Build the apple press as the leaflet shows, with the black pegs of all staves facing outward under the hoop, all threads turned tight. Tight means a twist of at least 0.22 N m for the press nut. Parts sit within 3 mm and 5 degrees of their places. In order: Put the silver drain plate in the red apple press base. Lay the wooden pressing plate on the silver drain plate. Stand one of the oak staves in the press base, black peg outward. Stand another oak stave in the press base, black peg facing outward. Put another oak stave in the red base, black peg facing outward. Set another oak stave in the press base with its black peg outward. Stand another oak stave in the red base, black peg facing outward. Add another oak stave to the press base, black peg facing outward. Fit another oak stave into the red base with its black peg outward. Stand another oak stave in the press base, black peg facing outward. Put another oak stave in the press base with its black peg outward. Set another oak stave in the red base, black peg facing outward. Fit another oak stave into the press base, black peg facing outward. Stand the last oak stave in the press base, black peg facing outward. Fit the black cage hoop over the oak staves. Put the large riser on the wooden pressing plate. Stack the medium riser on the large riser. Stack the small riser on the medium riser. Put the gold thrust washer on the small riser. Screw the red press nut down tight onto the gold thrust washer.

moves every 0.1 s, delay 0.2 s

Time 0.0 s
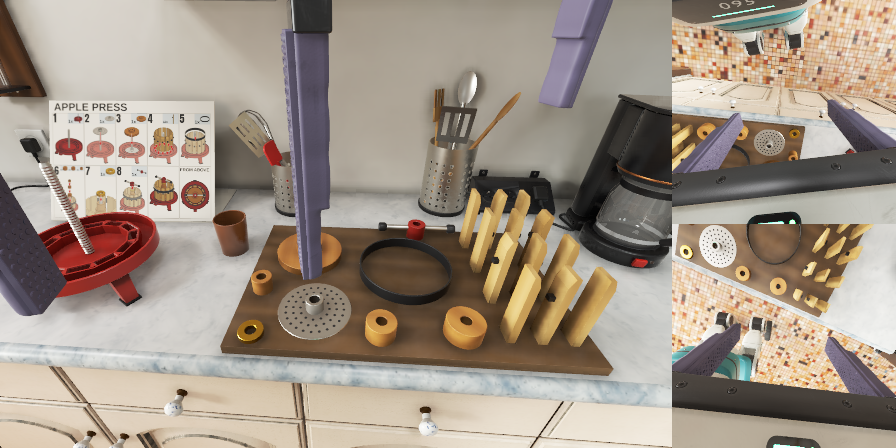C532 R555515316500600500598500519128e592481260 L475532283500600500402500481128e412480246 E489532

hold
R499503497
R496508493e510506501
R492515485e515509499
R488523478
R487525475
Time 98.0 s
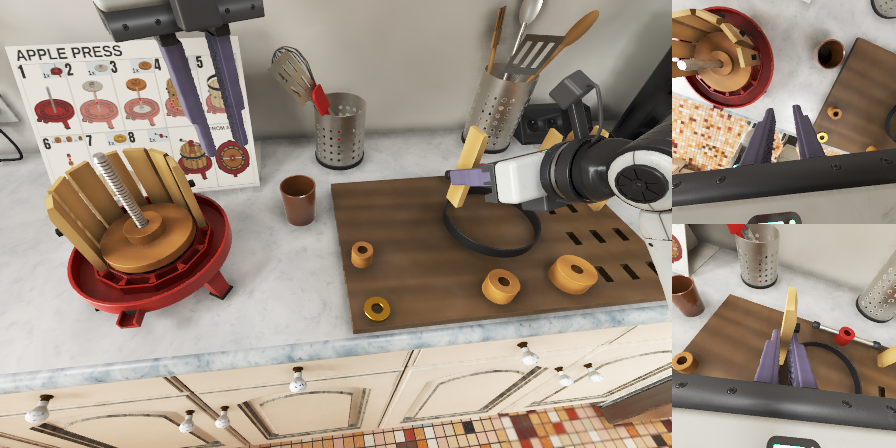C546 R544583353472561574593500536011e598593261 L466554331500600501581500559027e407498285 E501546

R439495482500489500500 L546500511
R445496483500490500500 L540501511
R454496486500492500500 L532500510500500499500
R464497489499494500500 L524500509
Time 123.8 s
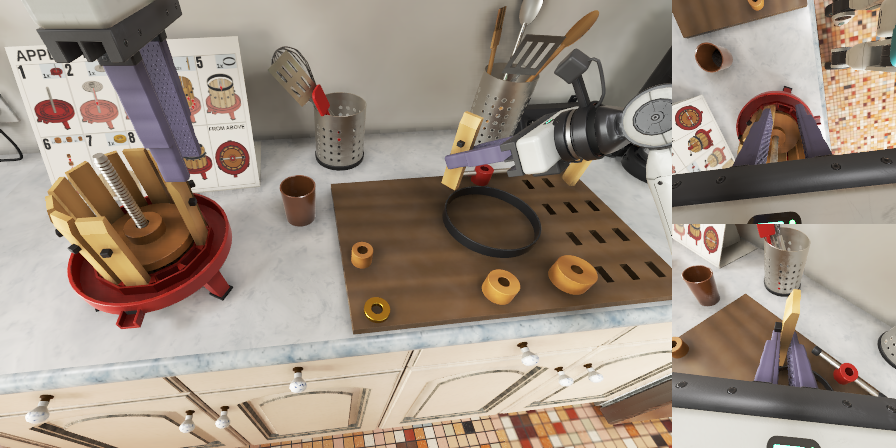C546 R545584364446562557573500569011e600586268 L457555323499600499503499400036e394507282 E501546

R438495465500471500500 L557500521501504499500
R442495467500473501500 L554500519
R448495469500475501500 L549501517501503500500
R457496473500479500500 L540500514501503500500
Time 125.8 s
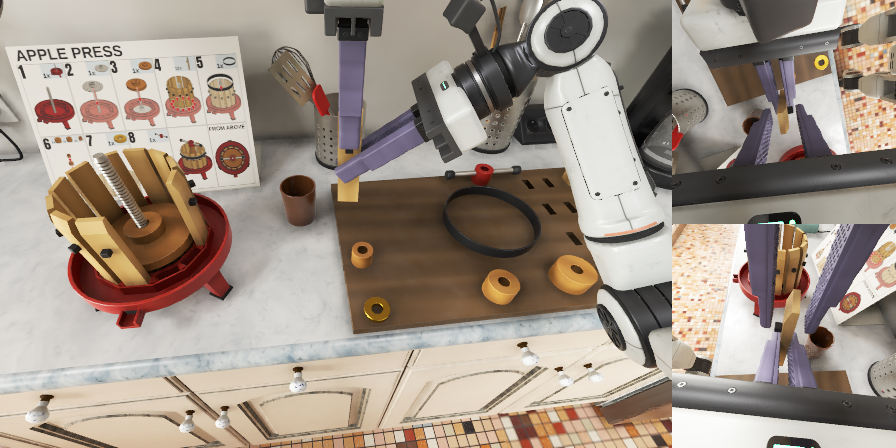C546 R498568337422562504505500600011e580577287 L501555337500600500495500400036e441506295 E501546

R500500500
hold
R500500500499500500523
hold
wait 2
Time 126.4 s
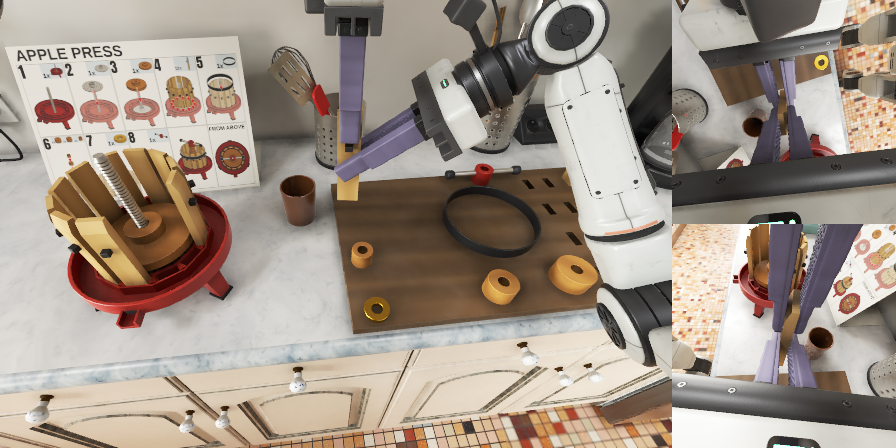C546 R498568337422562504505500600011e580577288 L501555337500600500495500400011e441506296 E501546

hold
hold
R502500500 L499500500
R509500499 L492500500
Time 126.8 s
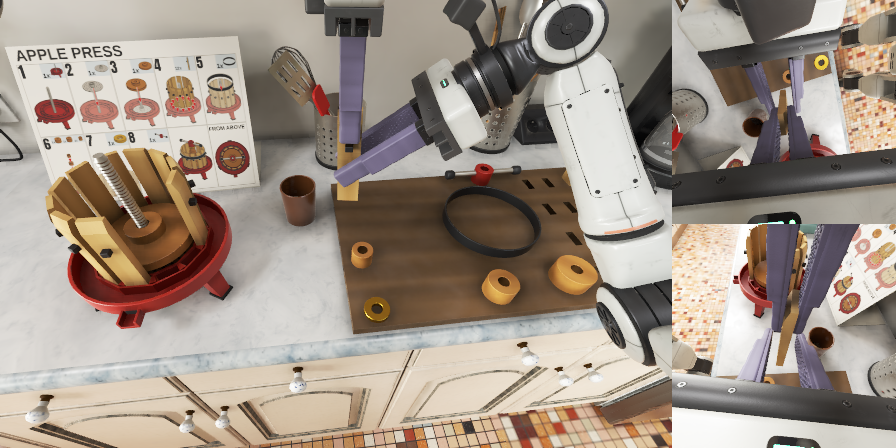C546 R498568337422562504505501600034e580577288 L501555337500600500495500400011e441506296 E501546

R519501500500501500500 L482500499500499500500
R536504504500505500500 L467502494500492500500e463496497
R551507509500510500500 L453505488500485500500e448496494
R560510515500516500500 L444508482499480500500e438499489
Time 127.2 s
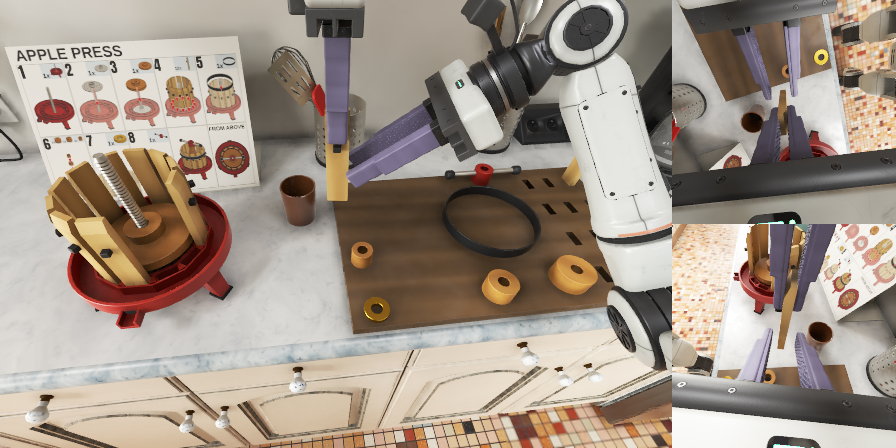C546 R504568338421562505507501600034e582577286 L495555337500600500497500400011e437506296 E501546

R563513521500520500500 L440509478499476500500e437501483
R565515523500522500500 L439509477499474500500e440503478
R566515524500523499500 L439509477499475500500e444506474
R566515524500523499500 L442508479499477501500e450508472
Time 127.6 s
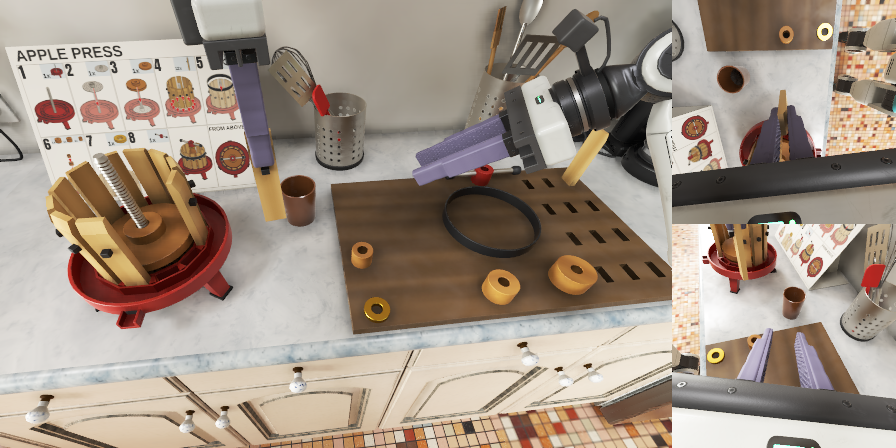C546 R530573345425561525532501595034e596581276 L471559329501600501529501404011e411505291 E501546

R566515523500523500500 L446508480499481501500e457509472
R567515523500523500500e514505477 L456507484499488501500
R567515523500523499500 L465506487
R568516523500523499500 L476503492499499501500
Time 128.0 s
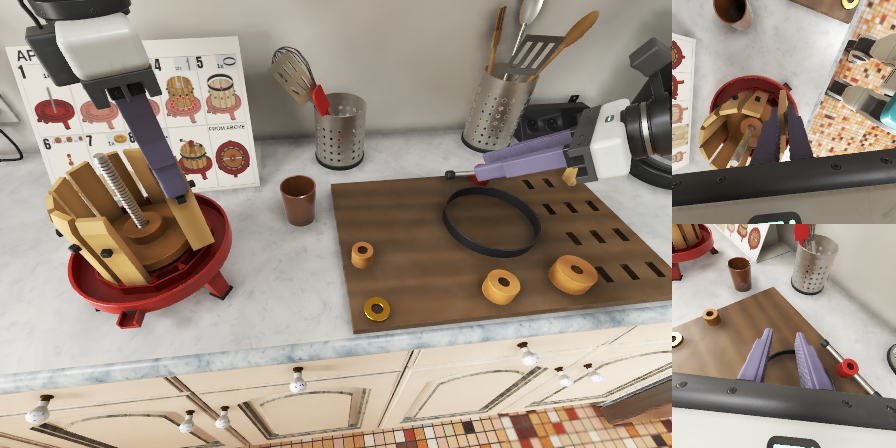C546 R559579355438561549562501578034e607583264 L447562320501600501557500418011e388508278 E501546

R568515522500523500500 L486501495
R568515521500523500500 L494500498
R568515521500523499500 L499500500500500500500
R566515520500522499500
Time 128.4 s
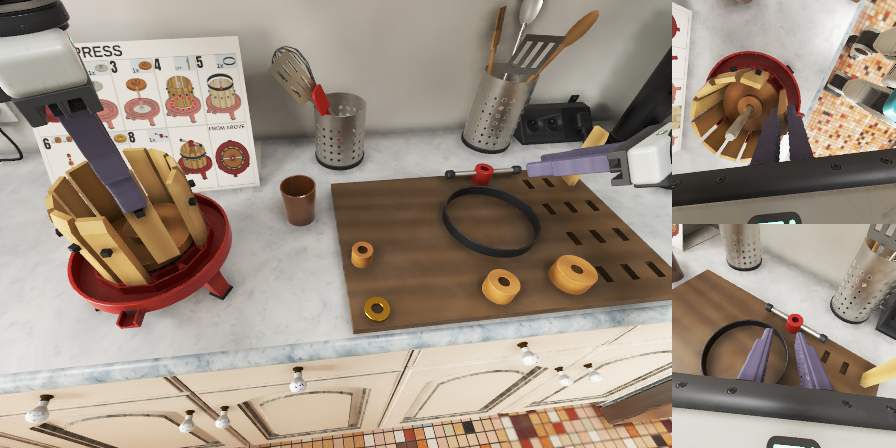C546 R585585363455562565583501556034e611583256 L438564317500600500558500419011e380512272 E501546

R561513519501521499500 L500500500
R552511516501518499500
R540509512500514500500
R526506508500509500500
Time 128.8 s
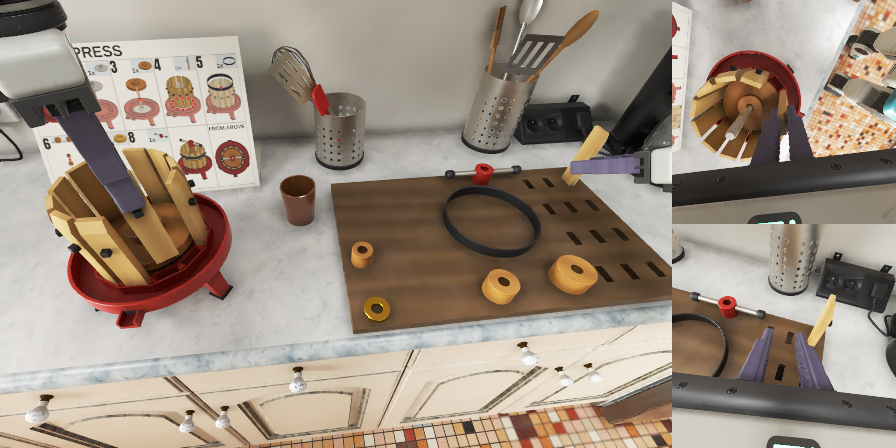C546 R617592373481561577597500524034e613582255 L437564316500600500558500419011e379512271 E501546

R515503505500506500500
R507502503
hold
R500500500
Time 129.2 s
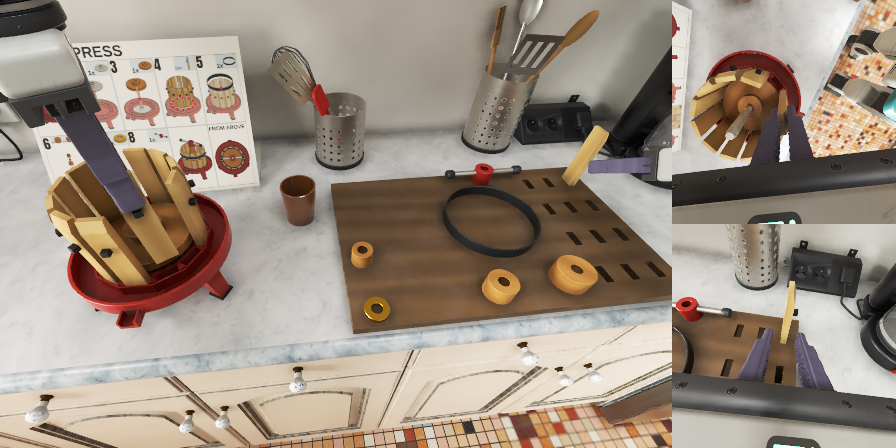C546 R627594376490561578599501512034e613581257 L437564316500600500558500419011e379512271 E501546

hold
R500500501 L499501500
R499502505 L496504498
R498506510 L492508497
R498511516 L493514498
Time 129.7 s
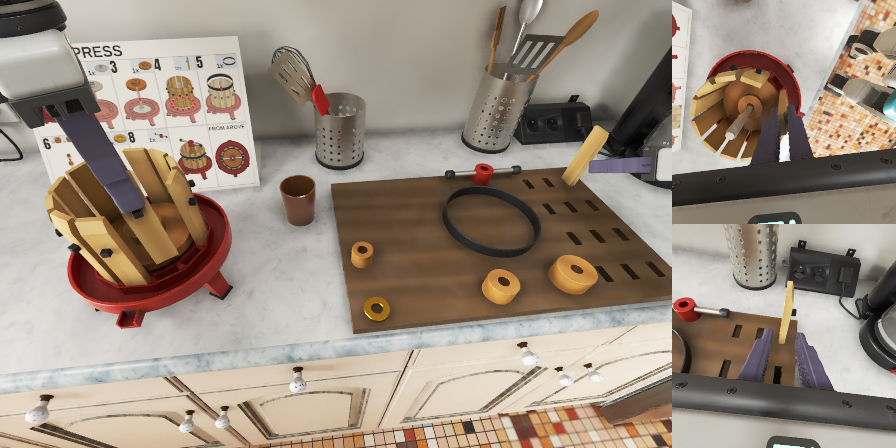C546 R628594376491561578599500511034e613581257 L437564316500600500558500419011e379512271 E501546

R497515522 L497520499
R498514523 L499520500
R498512520500500499466 L499516500
R498509513 L500513500
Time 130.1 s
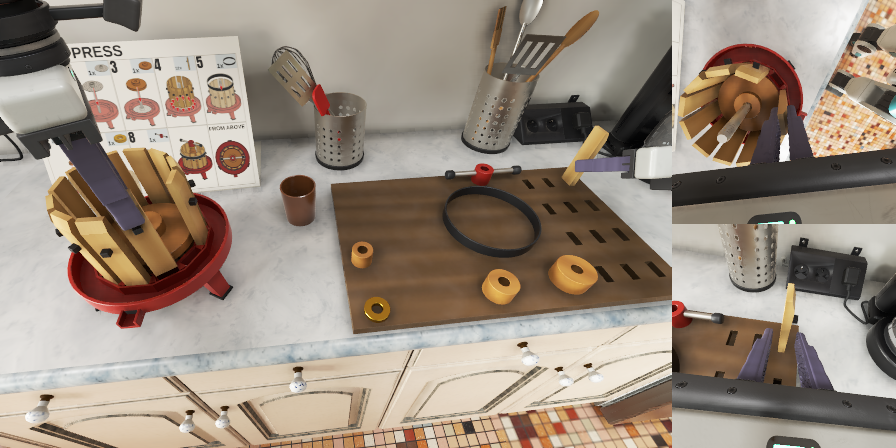C546 R627598383491562578599500511034e610580263 L435570316500600500558500419011e377515270 E501546

R499506508 L500510500
R500502504 L500505500
hold
hold
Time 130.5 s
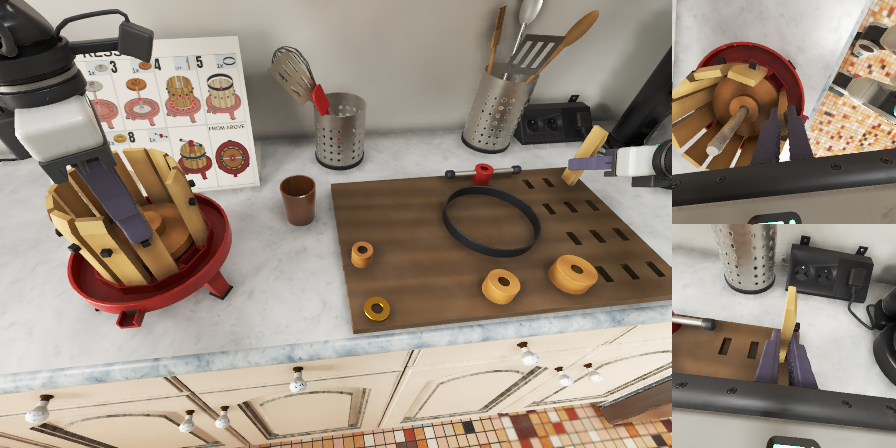C546 R626602389491562578599500512011e606579268 L435576315500600500558500419011e376518270 E501546

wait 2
R500493501 L500501500499500500516
R499484501
R496469501 L500501500500500500500
R491461500 L500500500
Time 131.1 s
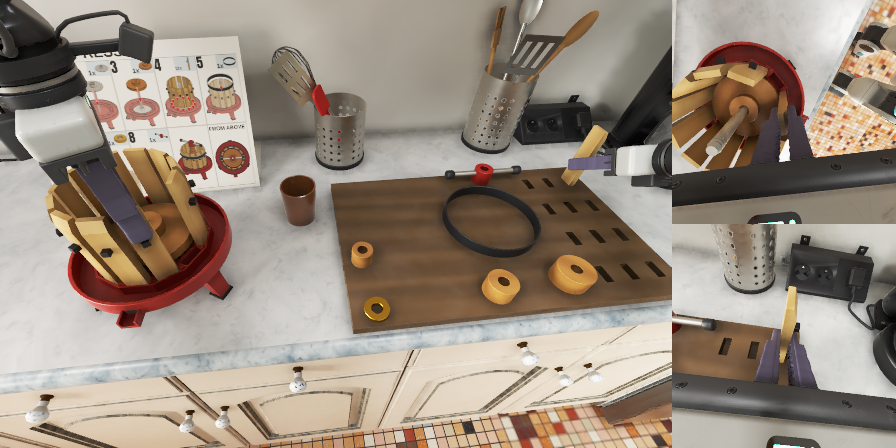C546 R626602389491562578599500511011e606578269 L435576315500600499558500419011e376518270 E501546

R476470497 L500495500
R460483495 L500488500e502492499
R446494494 L500477500
R438497493 L501467500
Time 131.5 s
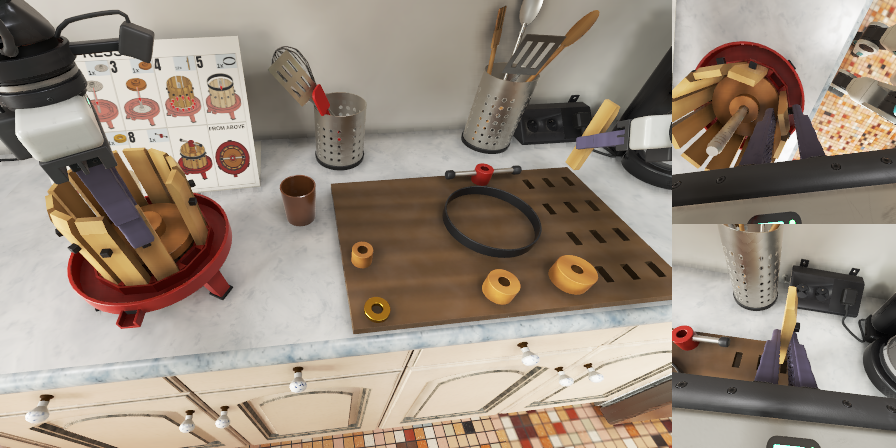C546 R621588389492562578599499511011e607576270 L435575315500600499559500419027e376517270 E501546

R434498490500499501500 L505463500500498500500
R435498486500498501500 L511465500500494500500
R438497480500496501500e485517498 L524474499500486500500
R439496474500494500500 L537486499500479500500e525479514
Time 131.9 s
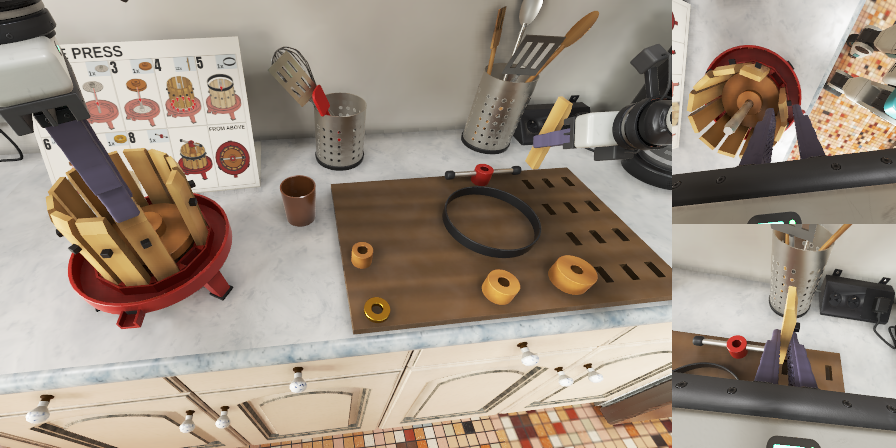C546 R595586386492561578599500511011e603583268 L436563315500600500559500420027e378512270 E501546

R439496471500493500500 L547494499500475500500e531478517
R440496470499492501500 L551499500500472500500e535480518
R440496470499492501500 L552500503500470500500
R440496470499492500500 L552500508500469500500
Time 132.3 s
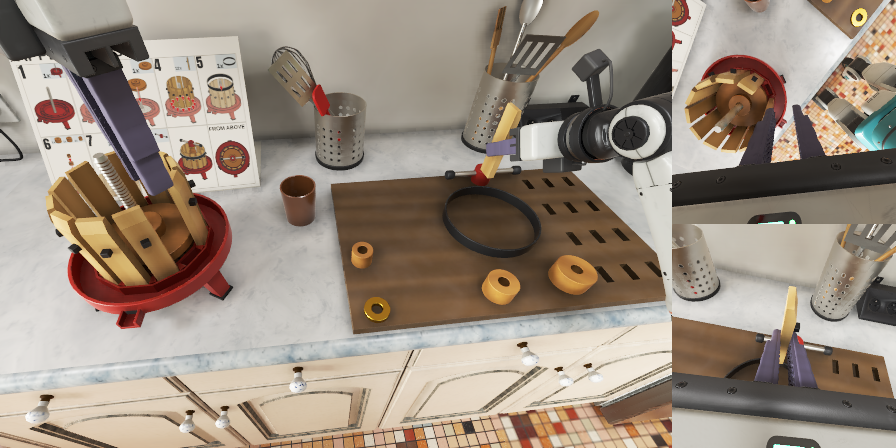C546 R571585377487561578599499517011e597590267 L447555315500600500576500435027e388503276 E501546

R441496470500492500500 L551500515501469499500
R440496470500492500500 L549500520501469499509
R440496469500493500500 L545500525500470500500
R441495470500493500500 L541501528500472500500
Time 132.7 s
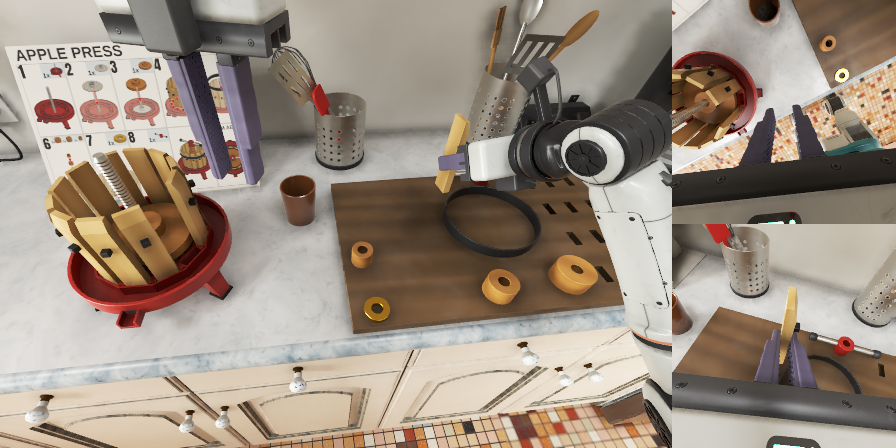C546 R542583362477561576596500529011e590594268 L473555318500600500598500481027e407496284 E501546

R443495471499493501500 L536501527501475499500
R447496473499493501500 L530500525502478499500
R456497477500494500500 L524499520501482500500
R466498482500496500500 L518500516501487500500
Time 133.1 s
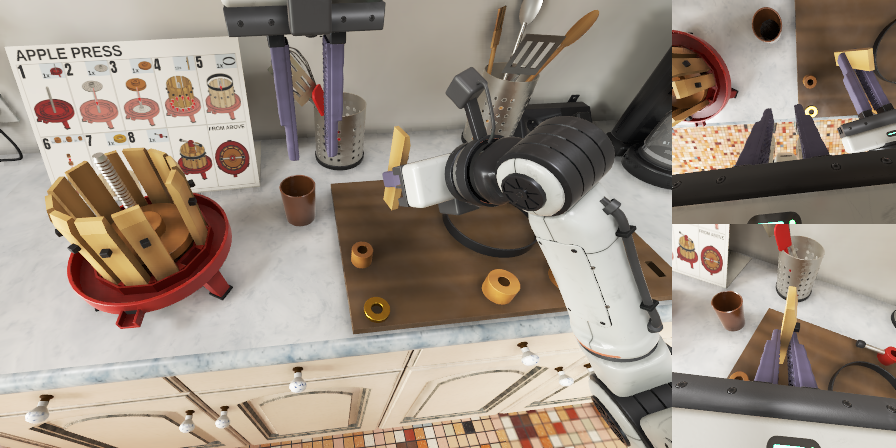C546 R516581348470561573592500538011e578596272 L491555329500600499597501523036e429495289 E501546

R478498488500497500500 L512501511501491499500
R486498493 L507500507501495499500
R493499497500499501500
hold
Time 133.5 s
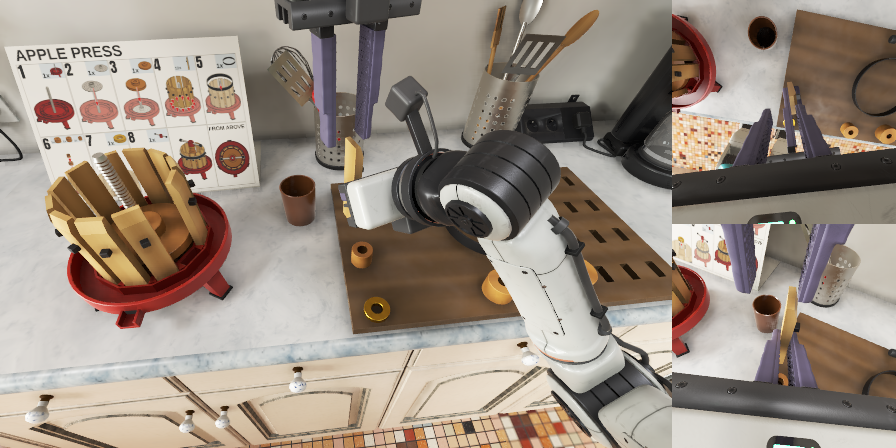C546 R501580340465562571590500544011e569596275 L500555336500600500590500543036e441497291 E501546

L500500500500500500500
hold
hold
R502493499500500499500
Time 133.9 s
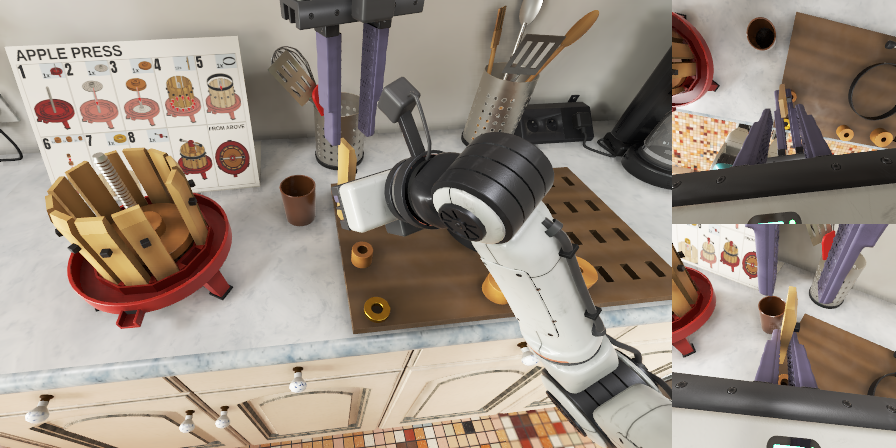C546 R499580340464561570589501545011e568596275 L501554337500600500589500545036e442498291 E501546

R503486497500500498500
R502478497
R501474499
R500479500
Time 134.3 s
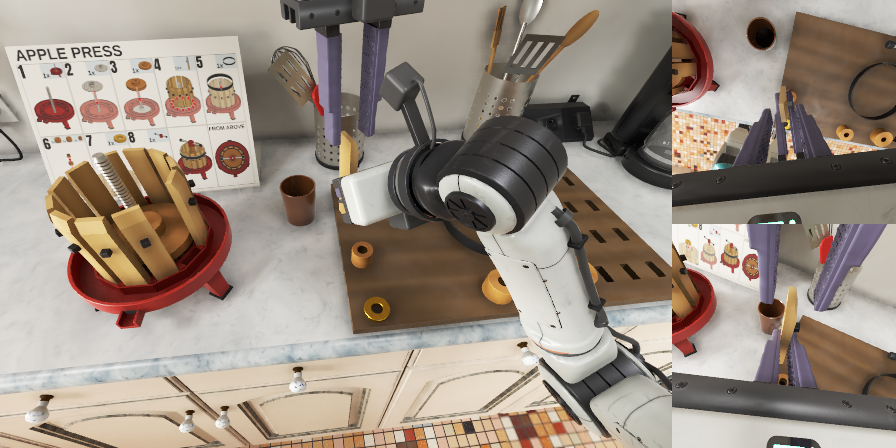C546 R500577339465562570589500545011e567594277 L501555337500600500589500545036e442498291 E501546

R500487500 L500500500500500500464
R500494500
R500498500
hold
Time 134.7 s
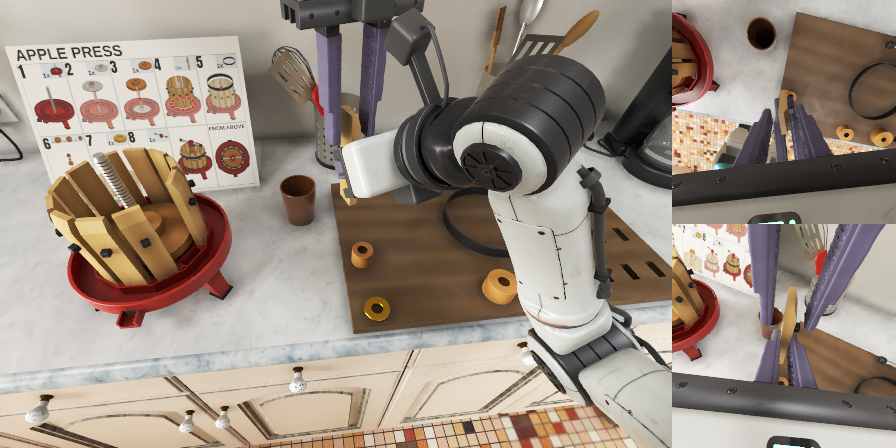C546 R500568339465562570589499545011e564589283 L501555337500600500589500545036e442498291 E501546

hold
hold
hold
hold
hold
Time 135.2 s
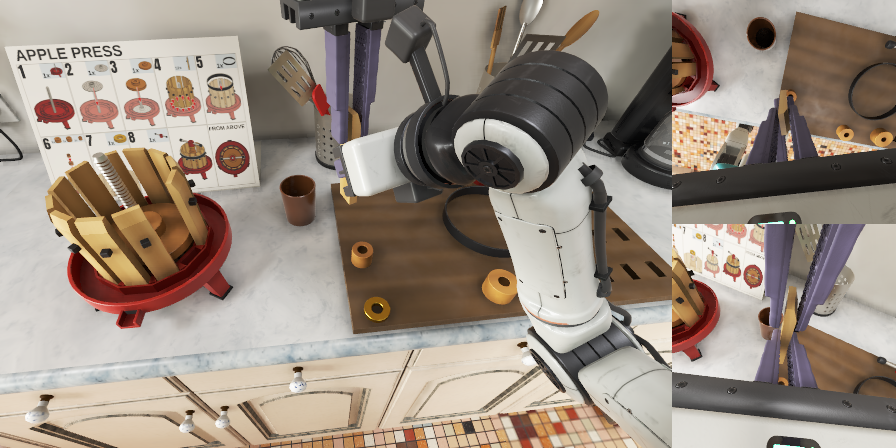C546 R500567339465562570589499545011e564589283 L501555337500600500589500545011e442498291 E501546

hold
R500500500500500500523
hold
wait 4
R501500499 L500500501
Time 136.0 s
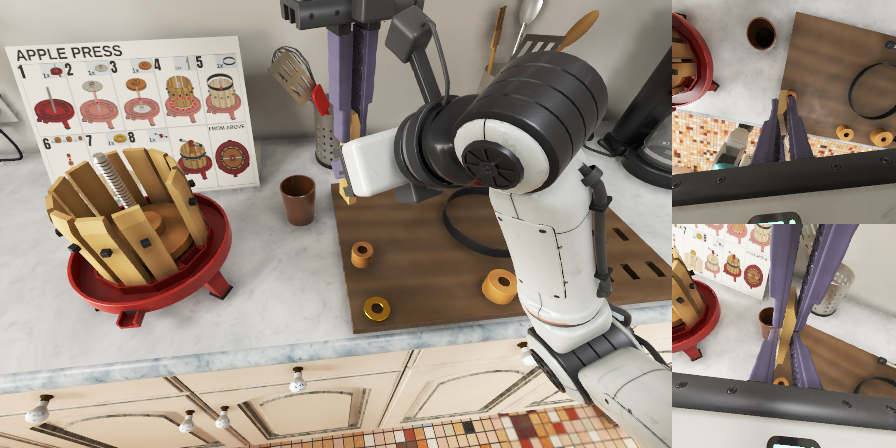C546 R500567339465562570589499545018e564589283 L501555337500600500589500545011e442498291 E501546

R504500492 L496500506
R510500486500500500527 L490501511500502500500
R524500485e529498496 L478503507500509500500
R538500489e555489494 L465505499500518500500
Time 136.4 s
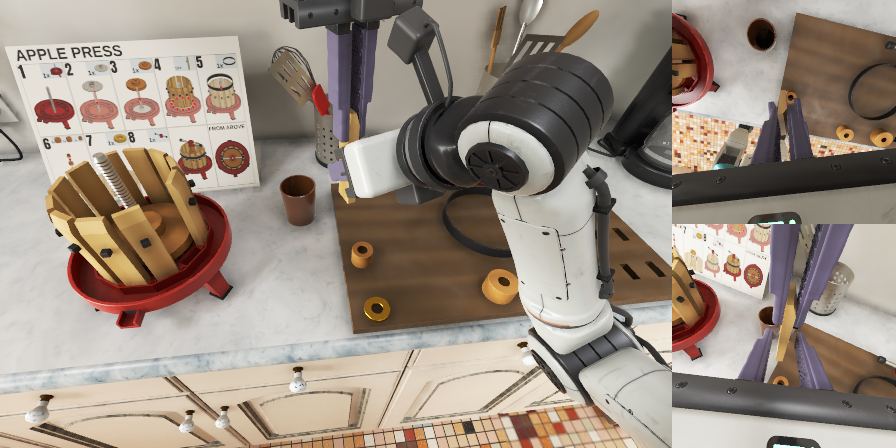C546 R501567337465562570589499545034e564589283 L500555338500600500589500545011e442498291 E501546

R550500501e575481486 L453506488500526500500
R556501511e575480477 L445508479500532500500e437498489
R551500514e555488474 L442509476500535500500e436503484
R540499512 L442509475499535501500e440509482
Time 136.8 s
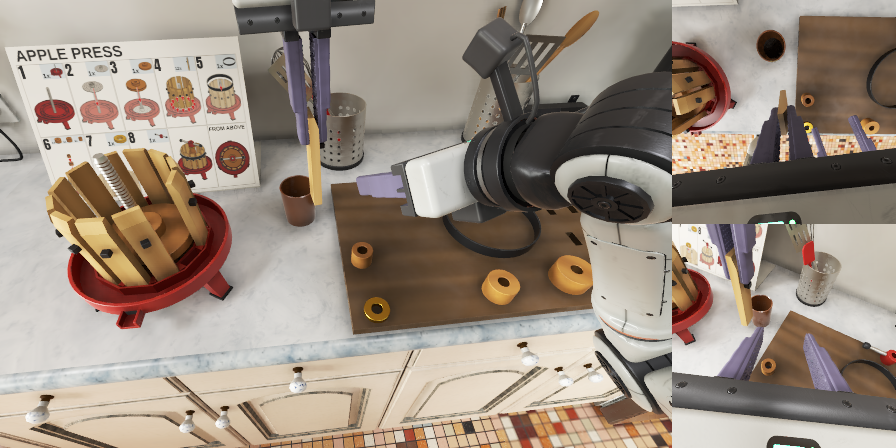C546 R516568334465562571589499545061e585585279 L486557338500600500598500521011e427498291 E501546

R527500508 L445509477499530501500e447511481
R516500505 L450509479499524501500
R508500503 L459507482499515501500
L468505487499506500500
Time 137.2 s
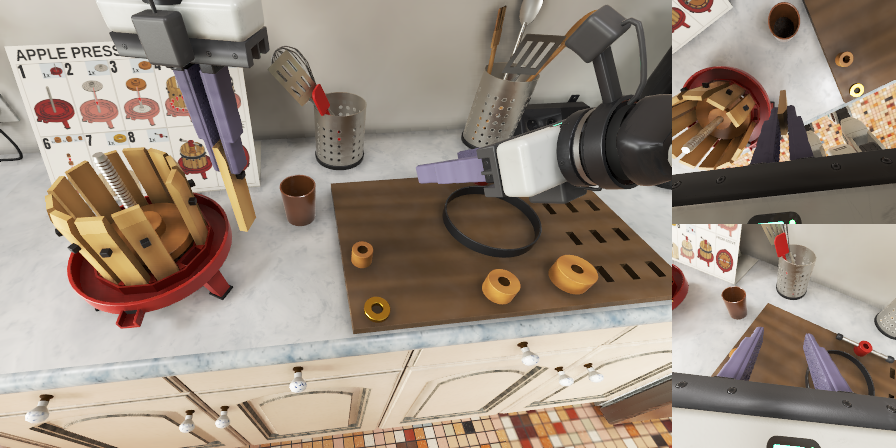C546 R534567338465562570589500545061e603582269 L461561328500600501596500472011e400501283 E501546

L478503491
L487502494
L494501497
L498500500500500501500
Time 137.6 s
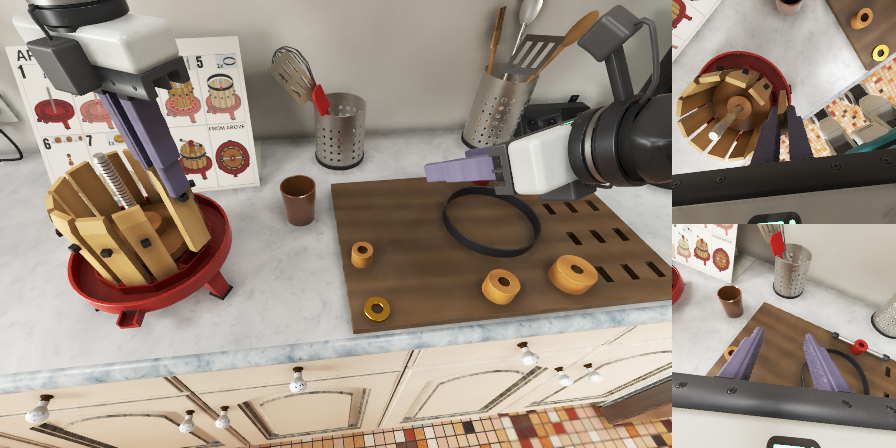C546 R536567339465562570589499545061e604582268 L447563322501600500591499459011e387506276 E501546

hold
hold
L494502503
L489505505
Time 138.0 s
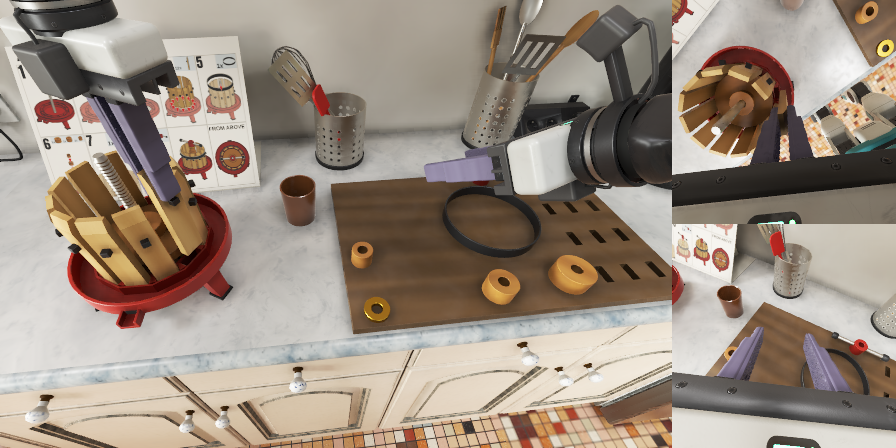C546 R536567339465562570589499545061e604582268 L445564321500600500591500459011e386506275 E501546

L490513505500500499500
L494519503
L497520502
L499518501
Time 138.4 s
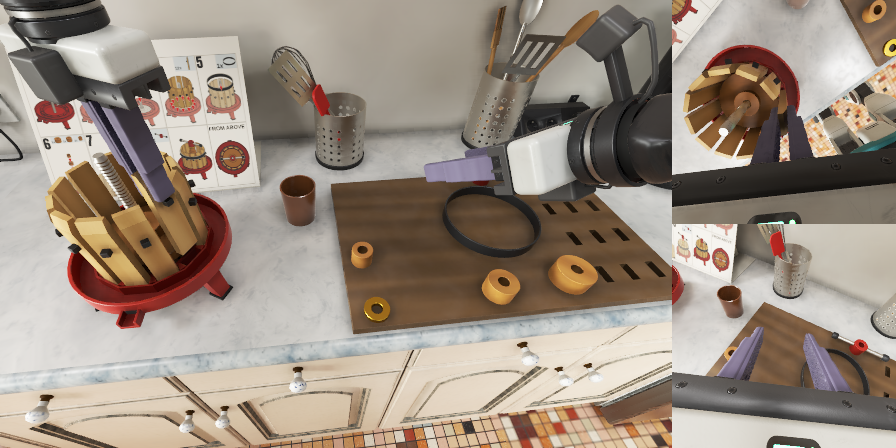C546 R536567339465562570589499545061e604582268 L442566323501600500591499459011e384508275 E501546

L500514500
L500511500
L500506500
hold
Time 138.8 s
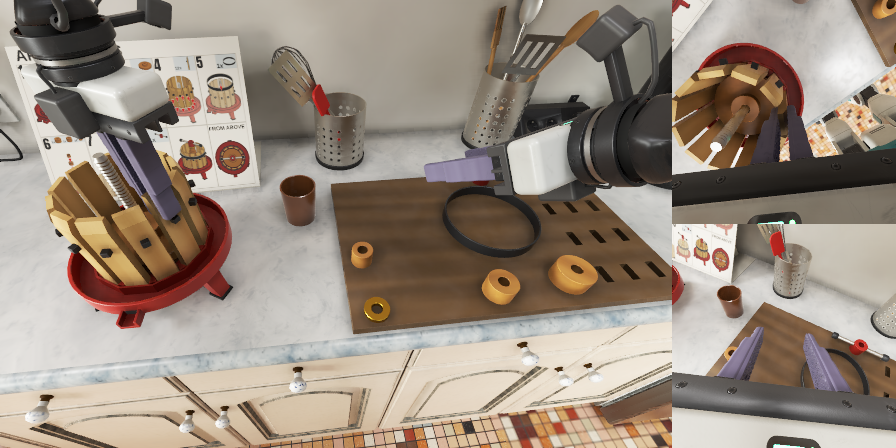C546 R536567339465562570589499545061e604582268 L441574323501600500591499459011e383511275 E501546

hold
L500500500500500500516
hold
hold
hold
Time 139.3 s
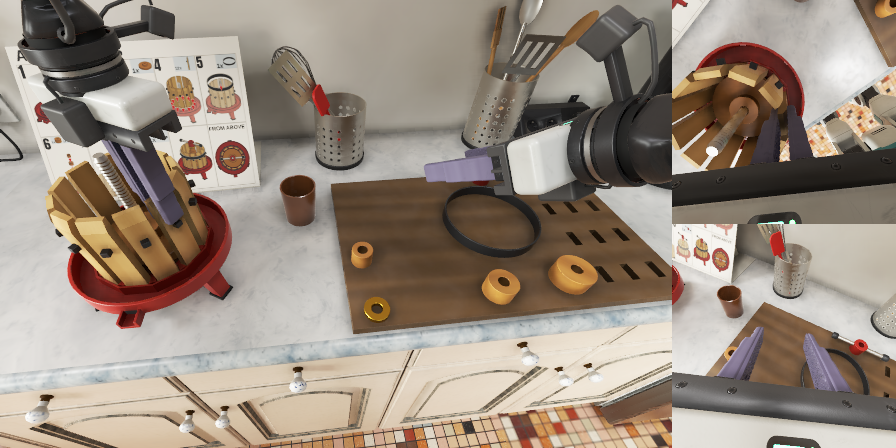C546 R536567339465562570589499545061e604582268 L441576323501600500591499459011e383512275 E501546

hold
hold
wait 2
L500496500e501495498
L500490500
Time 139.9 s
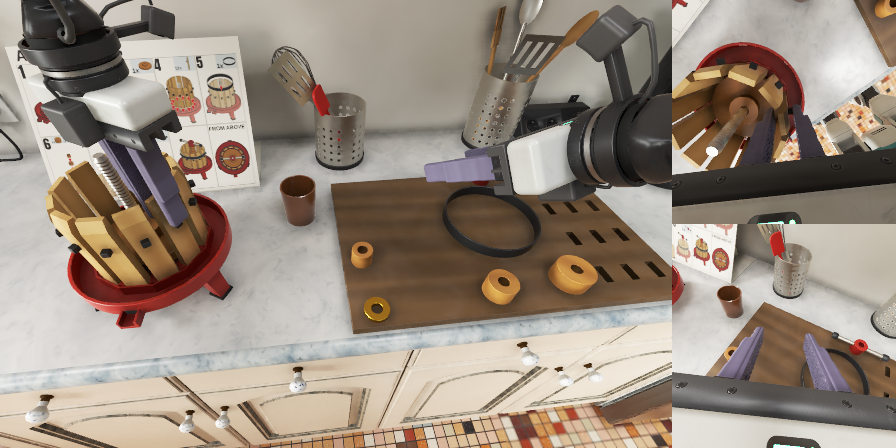C546 R536567339465562570589499545061e604582268 L441576323501600500591499459027e383512275 E501546

L501478500
L501464500
L503458494
L507463484
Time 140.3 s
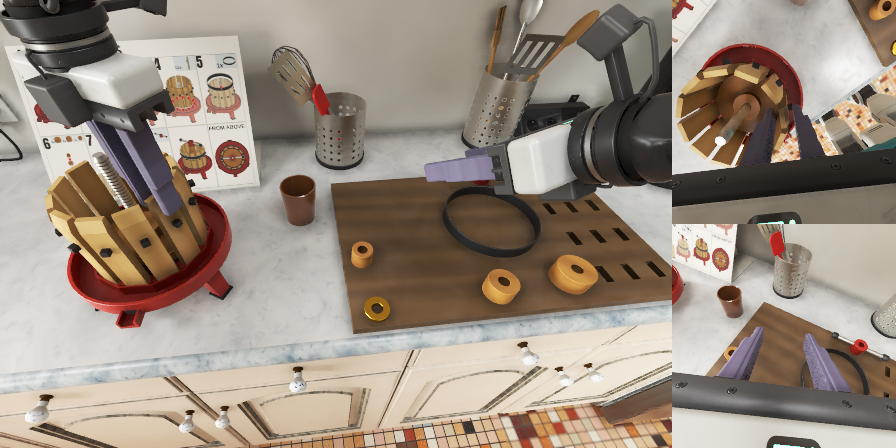C546 R536567339465562570589499545061e604582268 L441569323501600500591499459027e383509274 E501546

L511475477
L514489474
L512497477e499493494
L508500484
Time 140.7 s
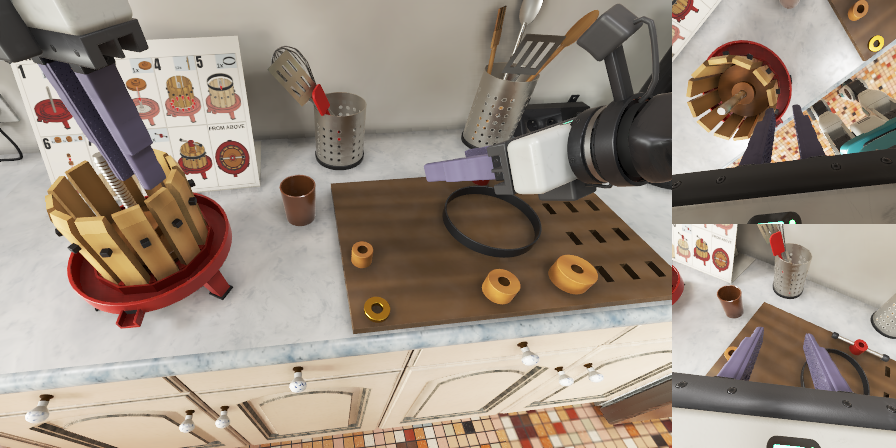C546 R536567339465562570589499545061e604582269 L444555316501600500591500459027e385504272 E501546

L504500491
L501500497
hold
hold
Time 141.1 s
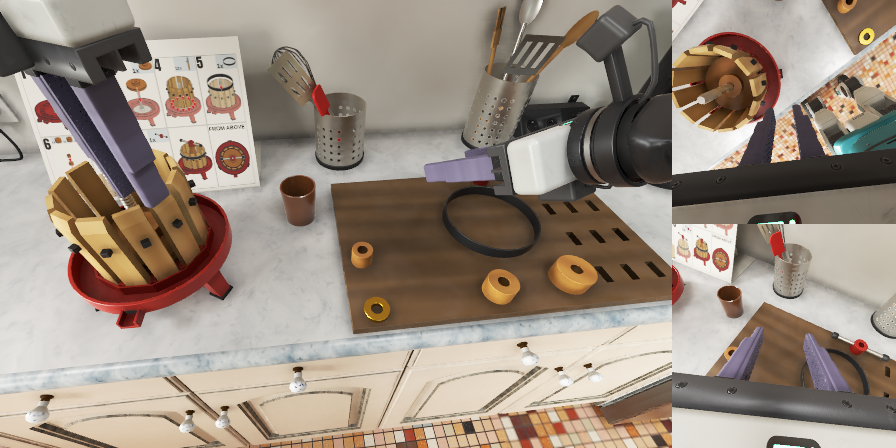C546 R536567339465562570589499545061e604582268 L447555310500600500591500459027e385502270 E501546

B501500495
B503500482
R501501500 B506500465
L502500501 B509500450
B510499441
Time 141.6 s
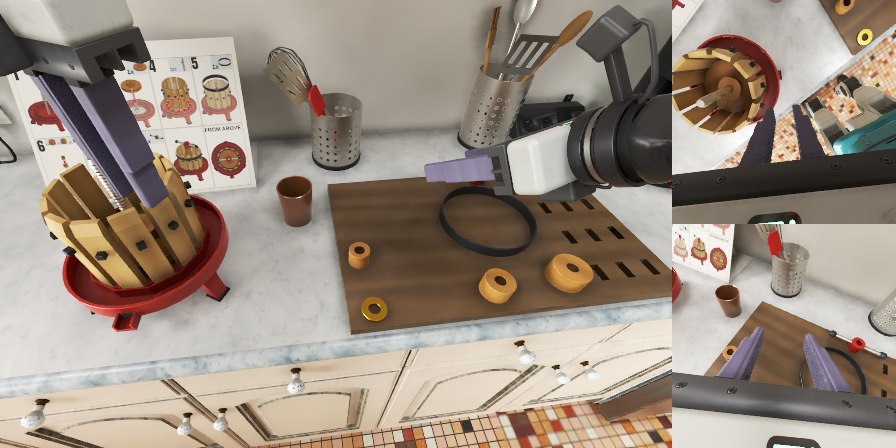C546 R536567339465562570589499545061e604582268 L447555310501600500591499459027e385502272 E501546

R501500500 B510499441
B509500448
B506500461
B503500479
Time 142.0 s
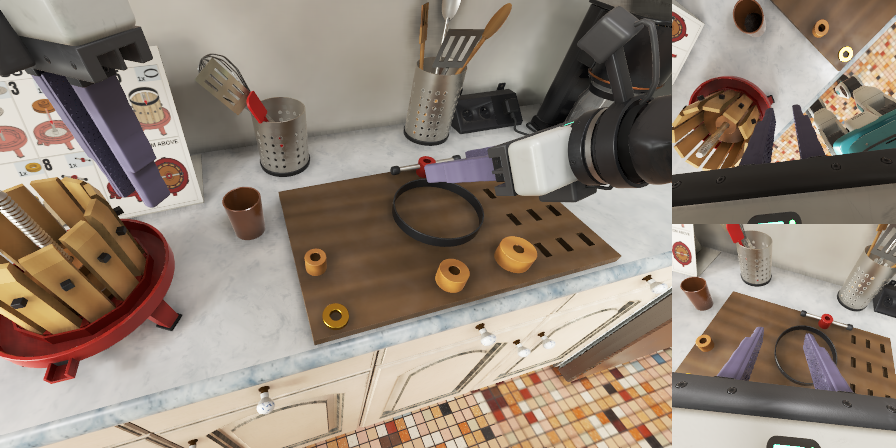C546 R536568339465562570589499545061e604582268 L448555310501600500591499459027e385502270 E501546

R499500500 L499500499
R498500500
hold
hold
